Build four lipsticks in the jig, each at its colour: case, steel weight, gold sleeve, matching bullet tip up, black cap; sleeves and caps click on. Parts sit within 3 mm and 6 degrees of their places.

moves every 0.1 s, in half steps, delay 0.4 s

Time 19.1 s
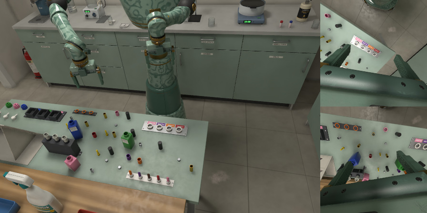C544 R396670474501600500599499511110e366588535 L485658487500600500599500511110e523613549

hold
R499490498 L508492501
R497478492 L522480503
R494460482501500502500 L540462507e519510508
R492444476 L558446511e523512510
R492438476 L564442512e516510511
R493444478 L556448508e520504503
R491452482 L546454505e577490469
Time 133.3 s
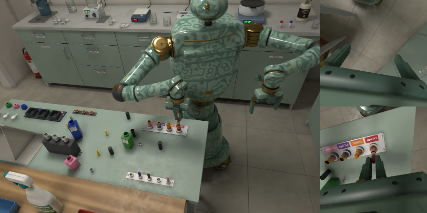C544 R503713446500600500597500476010e434676463 L606708446500600500599500511110e669651481

hold
hold
hold
R498504501
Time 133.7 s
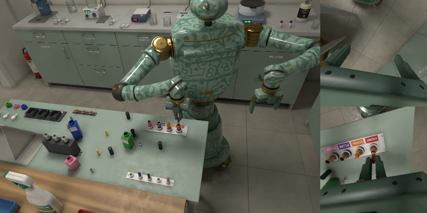C544 R503712446501600503597500476010e434675463 L606708446500600500599500511110e669651481

R498510501
R500514503
R501518502e503520508
R500526500e504528512
R498536501
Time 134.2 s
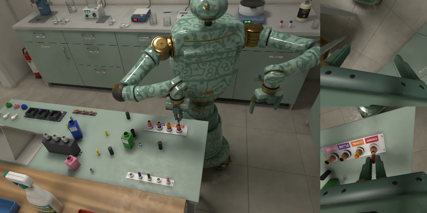C544 R503713446501600503597500476010e434676463 L606708446500600500599500512110e669651481

R500536503
R501528502500500500510
R500516500
hold
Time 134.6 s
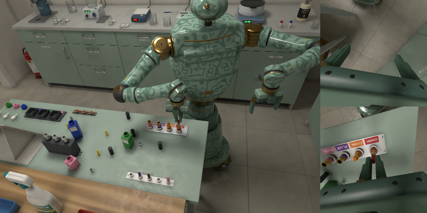C544 R503717446501600503597500476010e435680465 L606708446500600500599500511110e669651481

hold
hold
R500482500
R498464491
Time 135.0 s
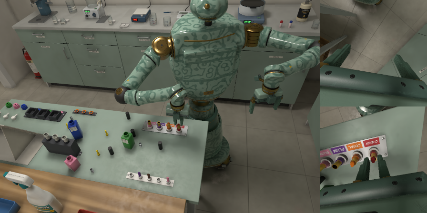C544 R503723446501600503597500476020e435684467 L606708446500600500599500512110e669651481

R491460462
R484468429500500500505e508484481
R477478407e516494481
R474488399e522500479
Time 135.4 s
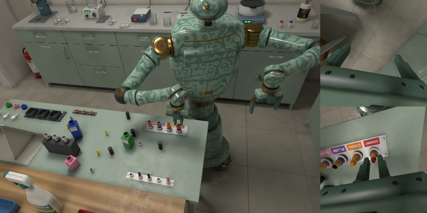C544 R502722446501600503597500476020e435683467 L606708446500600500599500511110e669651481

R475494396e526504478
R475498396e534508475
R475500396496500501500e540510473
R475502396e544510469
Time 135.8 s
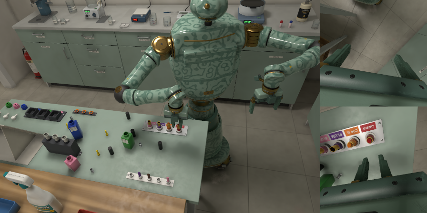C544 R500716436501600503597500476025e436679463 L606708446500600500599500512110e669651481

R475504396e553510468
R475506396497500502500e564508465
R475510396
R476514398
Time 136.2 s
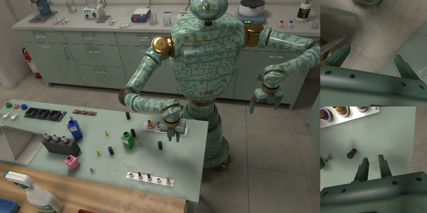C544 R495715412501600503597500476025e443680458 L606708446500600500599500511110e669651481

R479518408496500501500
R481522424
R486524451
R491522472
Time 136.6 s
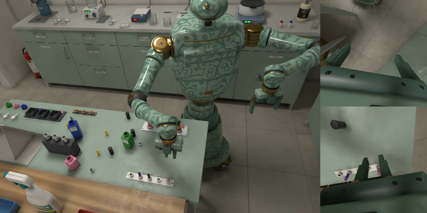C544 R490716390501600502597500476025e456681450 L606708446500600500599500512110e669651481

R495514486
R499506496497500502500
R500500500
hold
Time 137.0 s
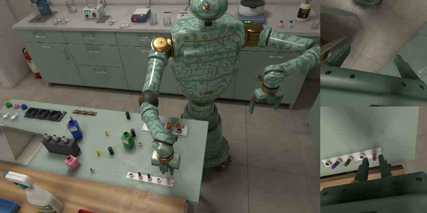C544 R487721374501600502597499476025e469676443 L606708446500600500599500511110e669651481

hold
hold
R501516502
R503532500
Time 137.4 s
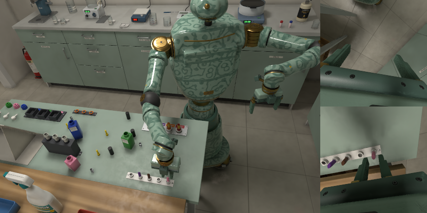C544 R486723373500600500597500476025e471676443 L606708446500600500599500511110e669651481

R501530502
R500516500500500500484
hold
R500502500
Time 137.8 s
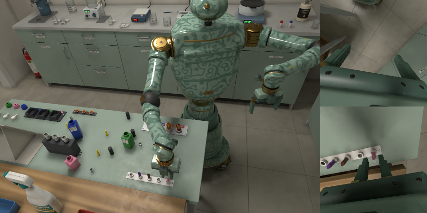C544 R486725373500600500597500476025e471677443 L606708446500600500599500512110e669651481

hold
hold
R500484503
R498464507
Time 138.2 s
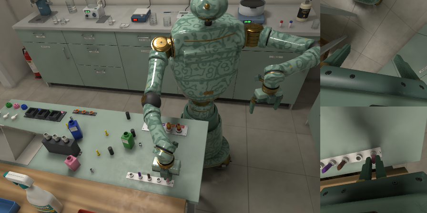C544 R486728373500600500597500476010e472678443 L606708446500600500599500511110e669651481

R492444529
R486438558
R477446582
R474460595e388498551
R473474603502500499500
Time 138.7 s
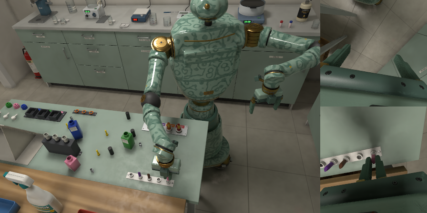C544 R486725373500600500597500476010e471677444 L606708446500600500599500512110e669651481

R473482610
R474486612
R473486610
R472488609e427478573
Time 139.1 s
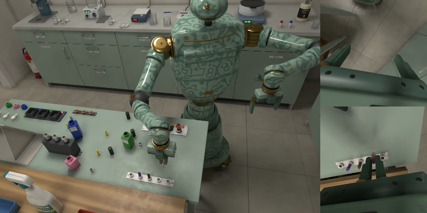C544 R482714387500600499597500476010e453681451 L606708446500600500599500511110e669651481

R472490609
R472492609
R473494610
R473496610
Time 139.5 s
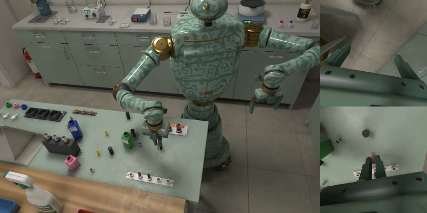C544 R477711407500600498597500476010e433676465 L606708446500600500599500511110e669651481

R473500608
R473504598
R478510584
R484516559
